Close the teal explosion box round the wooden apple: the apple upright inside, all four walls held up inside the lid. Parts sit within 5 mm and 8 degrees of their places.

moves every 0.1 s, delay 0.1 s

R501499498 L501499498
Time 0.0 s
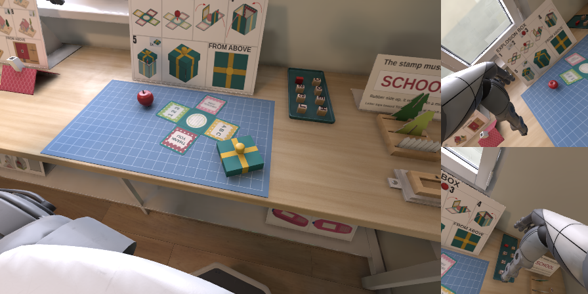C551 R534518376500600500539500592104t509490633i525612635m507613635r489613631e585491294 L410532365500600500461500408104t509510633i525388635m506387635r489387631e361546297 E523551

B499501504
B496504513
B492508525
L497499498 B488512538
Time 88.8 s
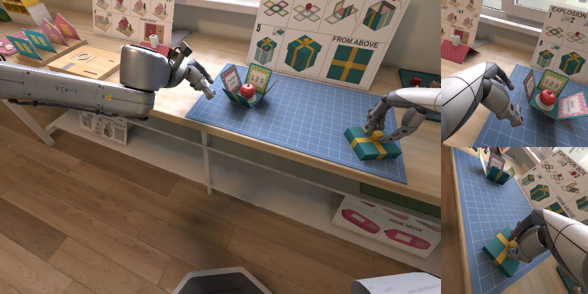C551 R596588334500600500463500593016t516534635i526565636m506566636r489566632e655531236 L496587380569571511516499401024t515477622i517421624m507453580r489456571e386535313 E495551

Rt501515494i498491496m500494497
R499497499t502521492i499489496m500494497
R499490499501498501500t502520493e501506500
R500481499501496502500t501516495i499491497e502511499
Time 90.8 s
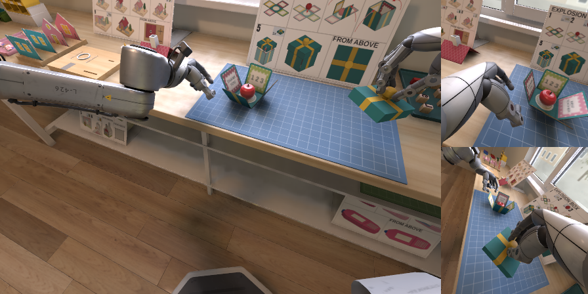C551 R589562340486599502442490581014t516535634i525564635m507566636r489560632e655531244 L496587380569571511516499401024t515477622i517421624m507453580r489456571e386535313 E495551

Rt500513496
Rt500513496
Rt500513496
Rt500513496
Rt500513496
Rt500513496e501505504
Rt500513496e502512506
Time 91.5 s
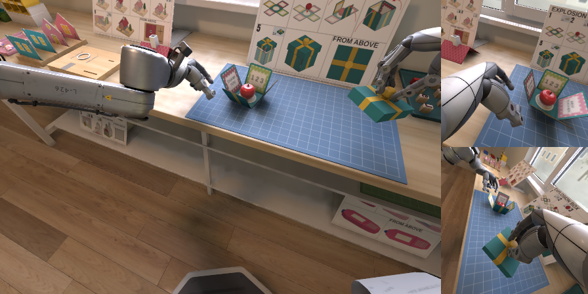C551 R589562340486599502442490581014t516535634i525564635m507566636r489560632e655531244 L496587380569571511516499401024t515477622i517421624m507453580r489456571e386535313 E495551

Rt500513496e502515508
Rt500513496e502515508
Rt500513496e502516509
Rt500513496e502520510
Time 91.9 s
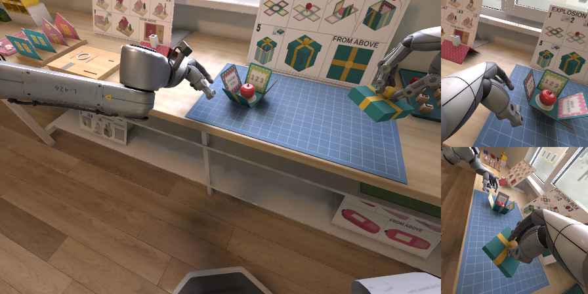C551 R589562340487599502442490581014t516535634i525564635m507566636r489560632e655537246 L496587380569571511516500401024t515477622i517421624m507453580r489456571e386535313 E495551

Rt500513496e501521512
Rt500513496e501523512
Rt500513496i499494498e500523514
R497499501501499500500t500513496e500521515
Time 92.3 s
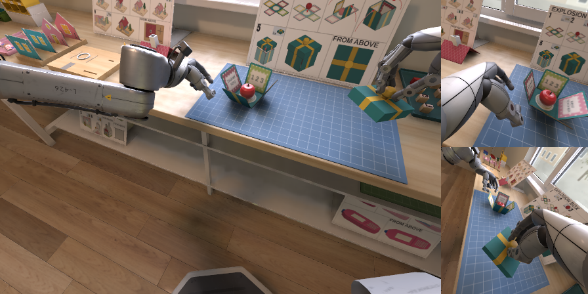C551 R589562340486599502442490581014t516535634i525564635m507566636r489560632e656546250 L496587380569571511516500401024t515477622i517421624m507453580r489456571e386535313 E495551

R491499507501497502500t500513496e499508517
R483499515501494503500t500513496e497494521
R474498523501491504500t500513496i499493498e496478524
R469499528502489506500t500515495i498492498m499493497e493471529
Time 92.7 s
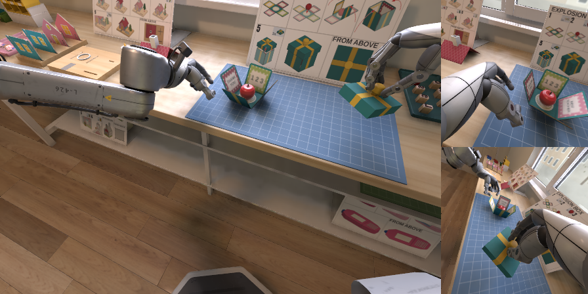C551 R584562344484599502437488577014t516535634i525565635m507566636r489560632e656551257 L496587380569571511516500401024t515477622i517421624m507453580r489456571e386535314 E495551

R468498531503488507500t500518494i498491497e492483534
R469498531503489507500t500519493i498490496m500492496e490507543
R467499532503488507500t500518493
R464499534503487508500t500519493i498489496m500491496r500498500 L501500499
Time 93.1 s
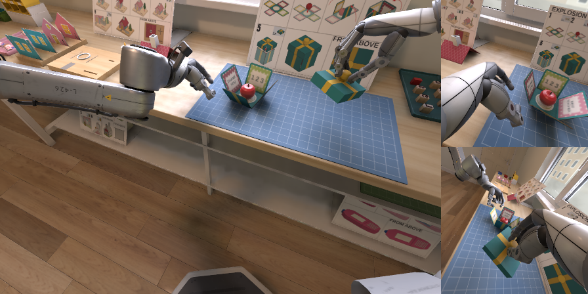C551 R571562357475597500427481565013t516536634i525564635m506566635r489560632e652544272 L496587379569571511516500401024t515477622i517421624m507453580r489456571e386535313 E495551

R462499535503487508500t500519494 L506503500501500499500
R462499535503487508500t500519494 L512506501e511508509
R462499535503487507500t500519494 L514507501
R463499535503487507500t500519494 L514506500
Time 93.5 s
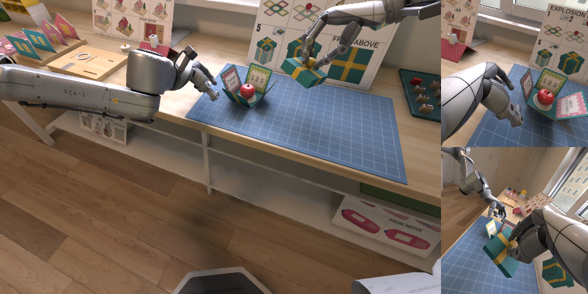C551 R556562372465594497418471549013t516536634i525565635m506566635r489558632e642558295 L500590380570571511516500401024t515477622i517421624m507453580r489456571e388537315 E495551

R466500531503488507500t500519493 L508504500
R470501527502490506500t500519493 L503501499
R480506518502494504500t500519493
R489510508502497502500t500519493
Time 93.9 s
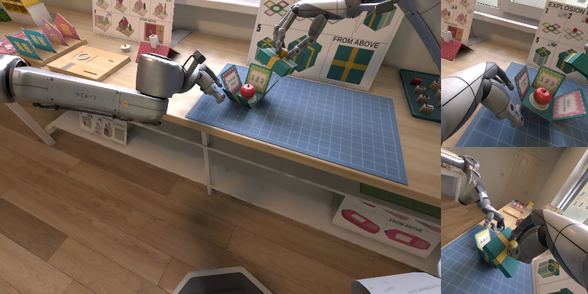C551 R543562384458591493414463535013t516536634i525565635m506566635r489558632e627565313 L503591380570571511516500401024t515477622i517421624m507453580r489456571e391539317 E495551

R497508502t500519493
Rt499513496i499492498m500492497
Rt499512497
Rt498513496
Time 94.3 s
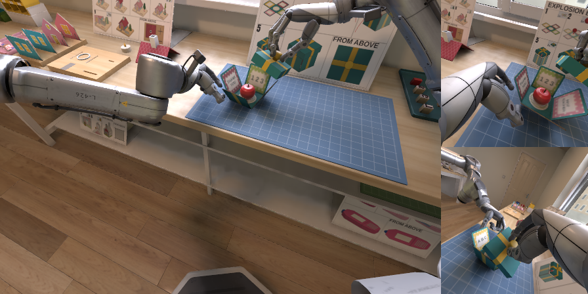C551 R541565386457590494414462533013t516536634i525565635m506566635r489558632e624568315 L503591380570571511516500401024t515477622i517421624m507453580r489456571e391539317 E495551

Rt499513496m500493497
Rt499514496m500494498
R499503498500499501500t499514496
R499510498499498502500t499514496
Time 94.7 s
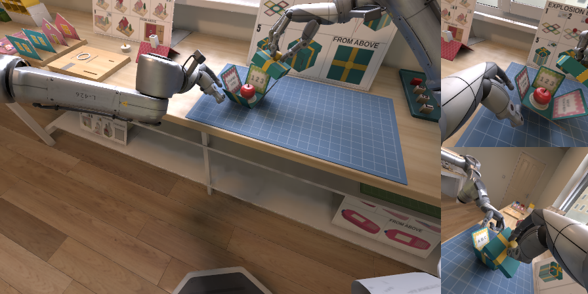C551 R541565386457590494414462533013t516535634i525564635m506565635r489558632e624568315 L503591380570571511516500401024t515477622i517421624m507453580r489456571e391539317 E495551

R497513498499498501500t498514495m500493497
R493507498500499497500t498514495
R489499497501499494500t498514495 L501499499
R488495496502500493500t498515495 L504499500
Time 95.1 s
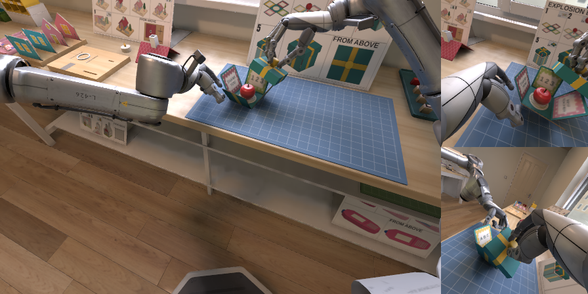C551 R539570385459591492413463531013t516535634i525564636m506565636r489558632e624570315 L503591380570571511516500401024t515477622i517421624m507453580r489456571e391539317 E495551

R487495497502500494500t498514496 L507499501
R486495497501500495500t498514496 L508499501500501500500
R485495497501500495500t498514496 L506499501
R484495496501500495500t498514496 L503499500
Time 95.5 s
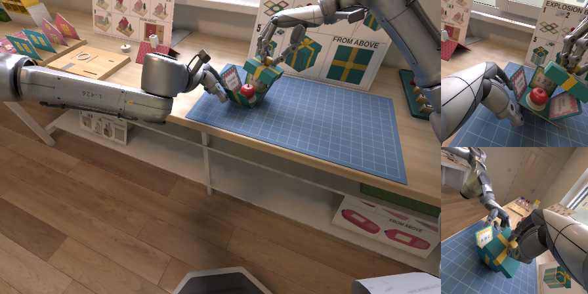C551 R535568384466594493410469530013t516535634i525564636m506565636r489558632e621567318 L506591381570571511515500401024t515477622i517421624m507453580r489456571e393539319 E495551

R483496496501500495500t498514496 L503499499
R483497496501500496500t498514496 L507499500
R484497497501500497500t498514496 L512499501
R485497497501500497500t498514496 L514499501
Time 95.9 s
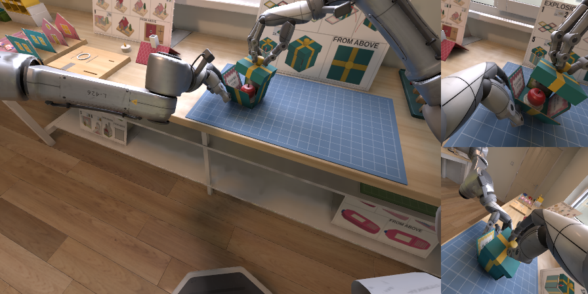C551 R528567383473596494408475530014t516535634i525564636m506565636r489558632e618564322 L509591381570571510515500401024t515477622i517421624m507453580r489456571e395540320 E495551

R488498497t498514496 L513499501e513500507
R493498497t498514496 L510499500e510499505
R497500498500500498500t497514496e497497503 L507498500
R497502498501500496500t497514495
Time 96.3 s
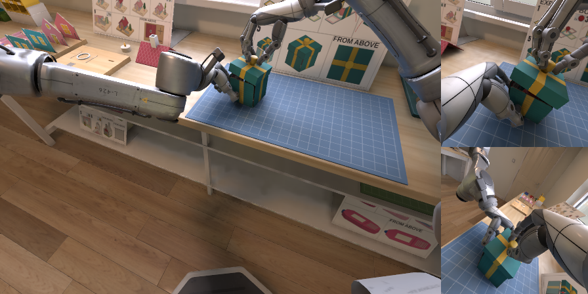C551 R525566383475597495407478530013t516535634i525564636m506565636r489558632e615562324 L514591382570571511515500401024t515477622i517421624m507453580r489456571e400539322 E495551

R496503498501500495500t497514495
R495505498501500495500t497514496 Lt500500501
R496505499501500495500t497513496
R497505499501500495500t497513496
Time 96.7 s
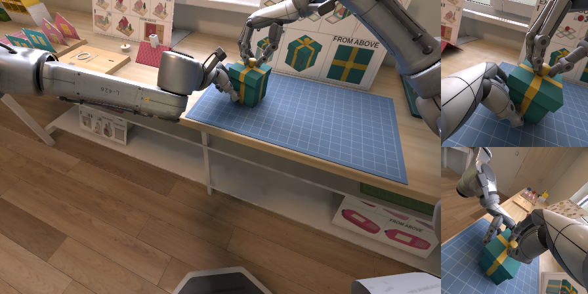C551 R524568383482598496406484530013t516535634i525564636m506565636r489558632e614561325 L514591382570571511515500401024t515477622i517421624m507453580r489456571e401539322 E495551

R498505498501500494500t497514496
R497503498501500493500t497514496
R497502499501500493500t497514496 L495499498t500500499
R498501499502500493500t497514496 L485496496
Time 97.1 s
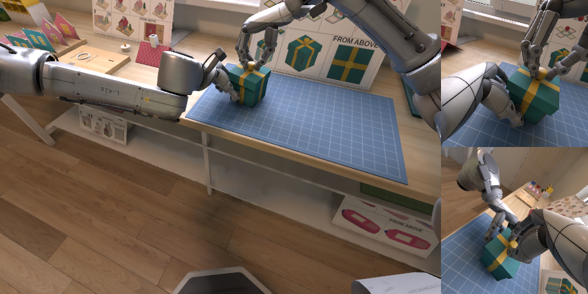C551 R523571382491600497405492529013t516535634i525564636m506565636r489558632e613559326 L514591382570571511515500401024t515477623i517421624m507453580r489456571e401539322 E495551

R499501499501500495500t497514496 L474494495
Rt497514496 L465492494e472493483
R500499499500500499500t497514496 L465492494e473492482
Rt497514495 L471493495e477493484
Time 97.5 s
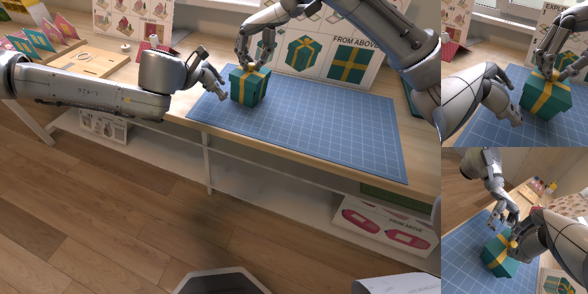C551 R523572382497600498404497529013t516535634i525564636m506565636r489558632e611557328 L503589380570571511515500401024t515477622i517421624m507453580r489456571e393538318 E495551

Rt496514495 L481496496e485495489
Rt496514495
Rt496513496 L498498499
Rt496513496
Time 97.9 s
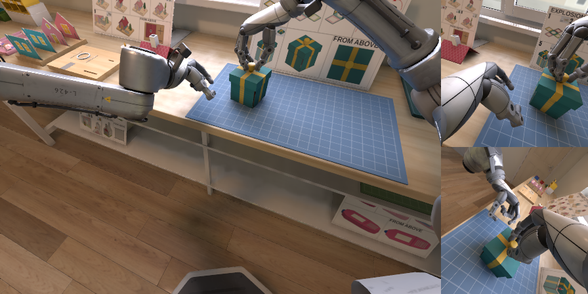C551 R523571383497600498404498529013t516535634i525564636m506565636r489558632e611557328 L497587379570570511515500401024t515477622i517421624m507453580r489456571e386535313 E495551

Rt496513496
R499500498t496514496
R499502498t496514496
R500504498t496514496
R500504499t496514496
